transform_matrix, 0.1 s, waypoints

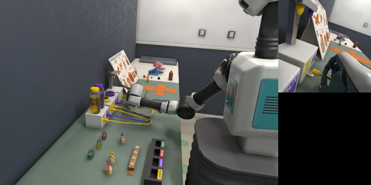R 558 -576 31, 37 -32 -87, -3 -94 34, 0, tips 18 36 106, 20 52 108, 7 45 62, -10 43 56, -22 42 51. Base. Camera 297 648 573, 14 -92 -37, -98 -17 5
matrix: 0.930 -0.027 0.367 0.558 0.100 -0.941 -0.324 -0.576 0.354 0.339 -0.872 0.031; gripper: 0.000; thumb: 0.018 0.036 0.106; index: 0.020 0.052 0.108; middle: 0.007 0.045 0.062; ring: -0.010 0.043 0.056; little: -0.022 0.042 0.051
base: 0.000 0.000 0.000

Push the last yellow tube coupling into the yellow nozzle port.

matrix: 0.930 -0.027 0.367 0.563 0.101 -0.941 -0.324 -0.576 0.354 0.339 -0.872 0.030; thumb: 0.019 0.047 0.100; index: 0.021 0.040 0.100; ring: -0.010 0.042 0.056; little: -0.021 0.042 0.051
